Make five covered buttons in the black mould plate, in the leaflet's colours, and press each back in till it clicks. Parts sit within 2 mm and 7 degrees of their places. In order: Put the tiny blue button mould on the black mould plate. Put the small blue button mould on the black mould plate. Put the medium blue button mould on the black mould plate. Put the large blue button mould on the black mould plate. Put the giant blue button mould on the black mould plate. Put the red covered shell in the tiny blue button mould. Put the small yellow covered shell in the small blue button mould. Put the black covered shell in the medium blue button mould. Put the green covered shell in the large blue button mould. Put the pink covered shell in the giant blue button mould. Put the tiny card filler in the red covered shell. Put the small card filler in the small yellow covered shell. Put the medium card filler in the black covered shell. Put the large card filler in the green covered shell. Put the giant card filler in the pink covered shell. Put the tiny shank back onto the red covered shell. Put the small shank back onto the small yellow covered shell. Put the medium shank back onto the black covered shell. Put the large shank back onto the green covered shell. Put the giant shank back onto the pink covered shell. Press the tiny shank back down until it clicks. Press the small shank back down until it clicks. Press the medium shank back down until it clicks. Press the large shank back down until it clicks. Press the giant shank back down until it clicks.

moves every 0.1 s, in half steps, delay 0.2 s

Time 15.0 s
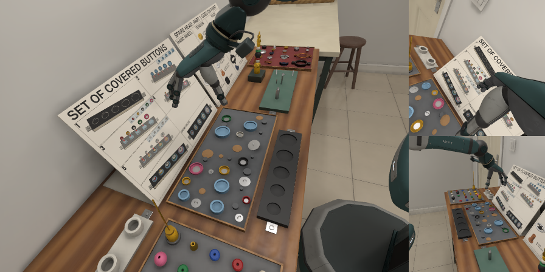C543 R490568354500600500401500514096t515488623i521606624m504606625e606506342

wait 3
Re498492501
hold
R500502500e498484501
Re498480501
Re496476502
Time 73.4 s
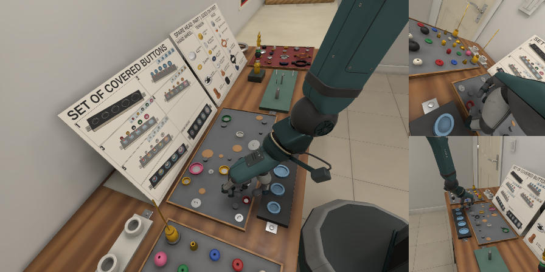C543 R512613316496600493400496497014t517526607i517567607m506544574e572478328

R500514500
R500508500
R500504500
Rt501505500i501495500
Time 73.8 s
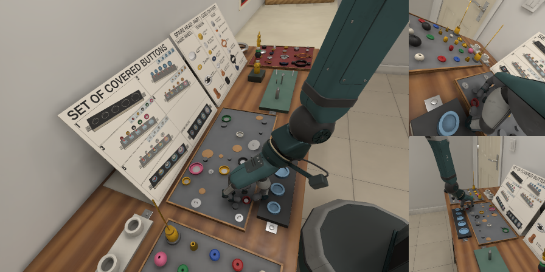C543 R512616315496600493400496497014t517526606i517567607m506544574e570481327

hold
Ri500495500
Ri500495500
Rt500502500
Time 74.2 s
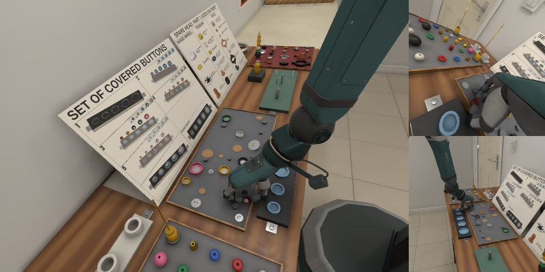C543 R512617315496600493400496497009t518530606i518563608m506544574e570482327

Rt500499500i500499500
Rt500500499i500499499m500500499
Ri500498498m500500497
Rt500502500i500497499
Rm500500497
Rm500500497
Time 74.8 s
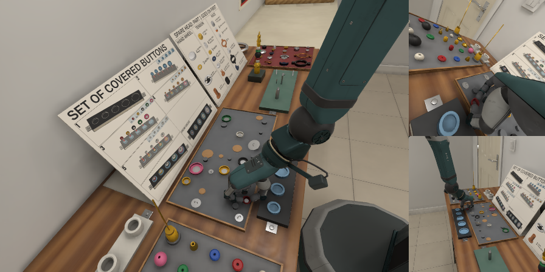C543 R512617315496600493400496497007t518530605i518560607m506544573e570482327

Rm500500497
Rm500500497
hold
R500498500
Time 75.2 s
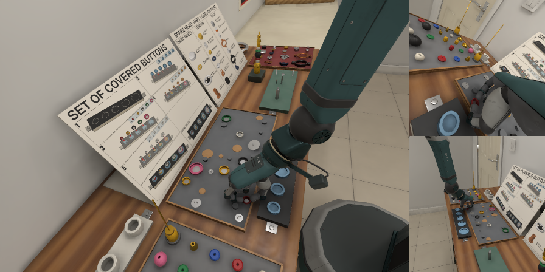C543 R512616315496600493400496497006t518531606i518561608m506544569e570482327

R500490500
R500480500
R504470498
R516466496500498500500
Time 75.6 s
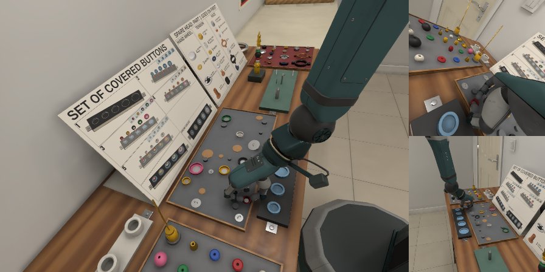C543 R512615315496600493400496497006t518531606i518560608m506544567e570481327

R528466490500496500500
R541476485500496500500
R551488481499494498500
R549500482499494498500
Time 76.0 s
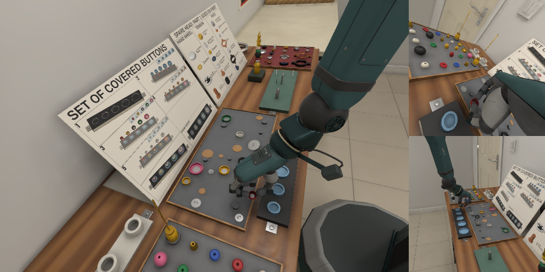C543 R516608314496600493400495495006t518531606i518560608m506544567e574475327

R539504484500496500500
R528510488
R517512493500498500500
R507510495
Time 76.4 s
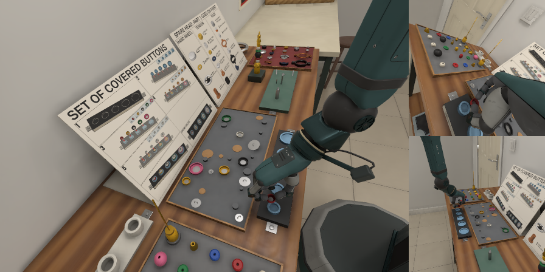C543 R526608310496600492400496491006t518531606i518560608m506544567e576472324

R501506497
hold
hold
hold
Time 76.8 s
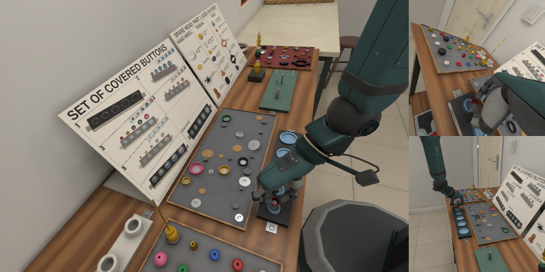C543 R527610310497600492401496491006t518531606i518560608m506544567e576473324

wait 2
R500506500
R501512497499502498500
R500516496498502496500
R498516496
R499512498499502498500
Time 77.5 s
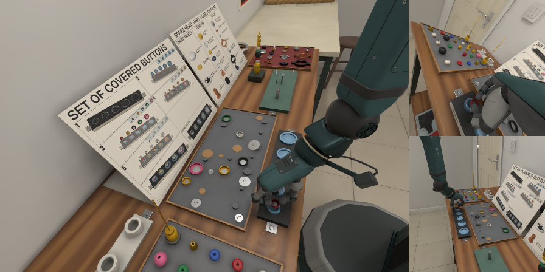C543 R527612309498600492400497491006t518531606i518560608m506544567e575474323

R500510500
hold
hold
Ri500499500
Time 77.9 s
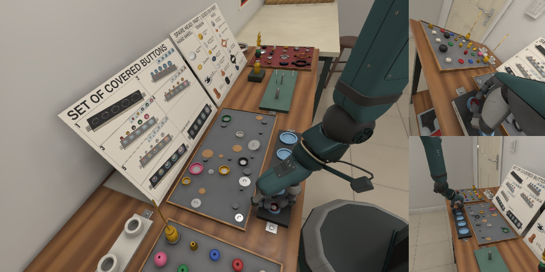C543 R527614309499600491400498492006t518531606i518560608m506544567e574476323

Rt500499500i500501500
Rt500496501i500503500
Rt500495501i500505500
R500498500t500498500m500500503
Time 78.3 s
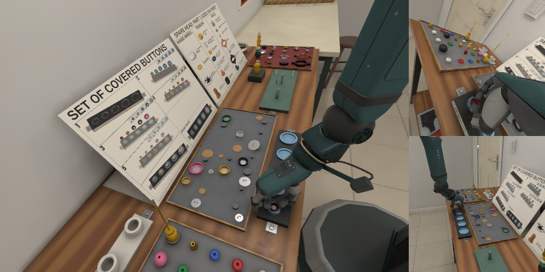C543 R527614309499600491400498492007t518531606i518561608m506544567e573477323

hold
Rm500500504
Rm500500504
Ri499501500
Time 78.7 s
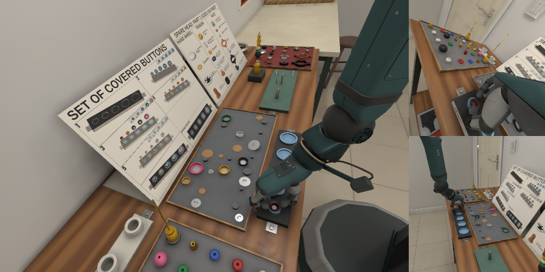C543 R527614309499600491400498492012t518528607i518565608m506544569e574476323

R500492500m500500502
R498484501m500500502
R492474506500502500500
R479470511t499496500i500503500
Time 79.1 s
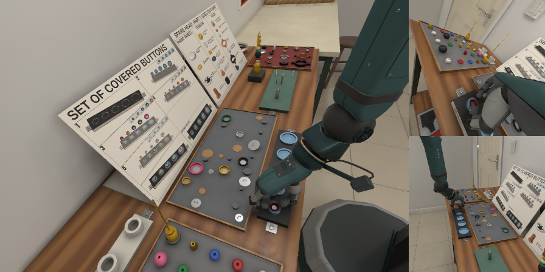C543 R527613309499600491400498492012t518528607i517566608m506544573e574476323

R456476518503504501500
R435486527503504501500
R421492535504504500500
R413496541504504500500
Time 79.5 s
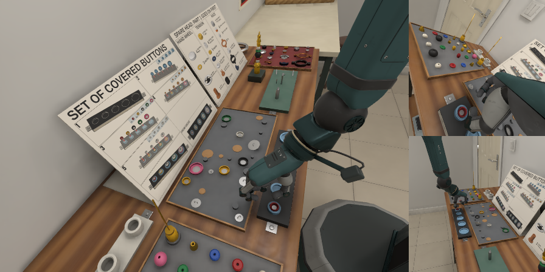C543 R520608312498600492400498494017t517525607i517569608m506544574e576472325

R409500542505504502500
R407500543505504502500
R408500540505504502500
R409498542
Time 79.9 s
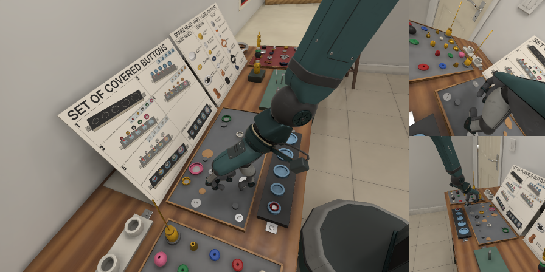C543 R502608320498600495400498497018t517524607i517569608m506544574e572477330

R418498538503502503500
R431500533503502503500
R445504525503500501500
R456506520503500501500
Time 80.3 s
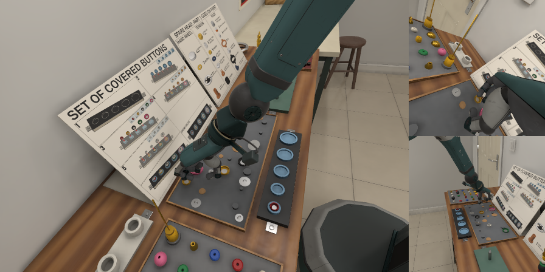C543 R484608328497600498400497499018t517524607i517569608m506544574e568485334

R471510514
R482512510
R493510505
R499506503
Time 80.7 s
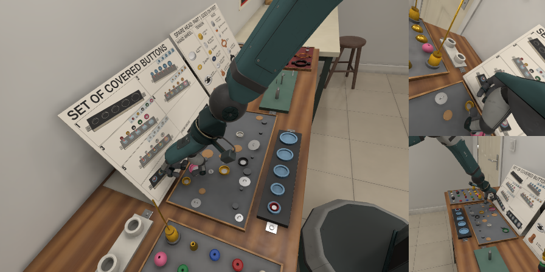C543 R476609331497600500400497499018t517524607i517569608m506544574e565491336

hold
hold
R500500500500500500500
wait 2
R500506500
R500514500
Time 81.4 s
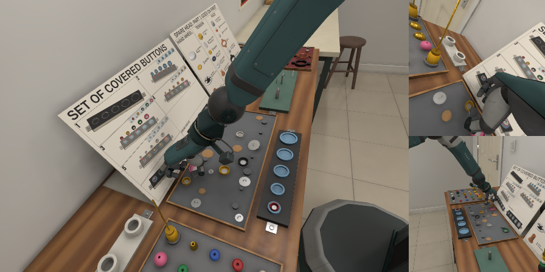C543 R475611332497600500400497499018t517524607i517569608m506544574e564493336

R499522503
R499524503
R501522502
R500514500
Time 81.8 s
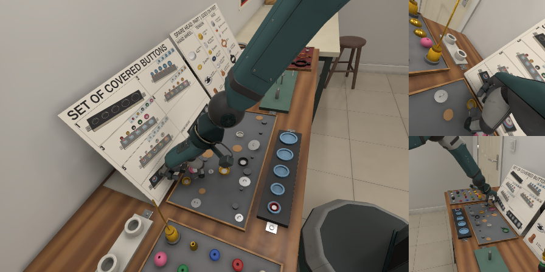C543 R475614332497600500400497499018t517524607i517569608m506544574e563495336

R500508500
hold
hold
Rt500505500i500495500
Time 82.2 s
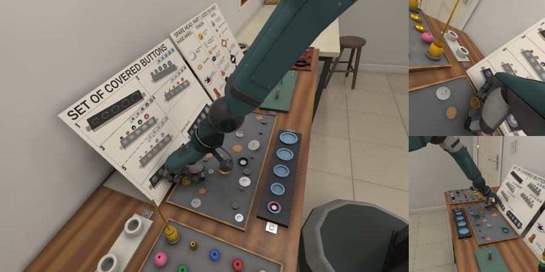C543 R475617332497600500400497499017t517524607i517569608m506544574e563498336

hold
Rt501504500i501495500
Rt501502500i501495500
hold
Rt500498499i500499499
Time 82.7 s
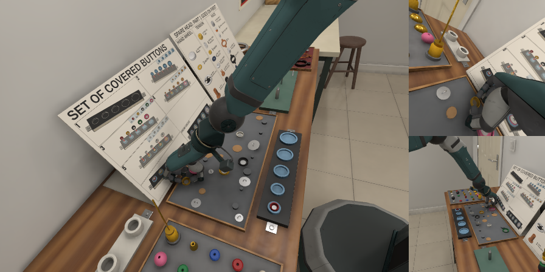C543 R475617332497600500400497499011t517528607i518565608m506544574e563498336

Rt500500498i500498498m500500498
Rm500500497
R500500500t500503499m500500497
Ri500498500m500500497
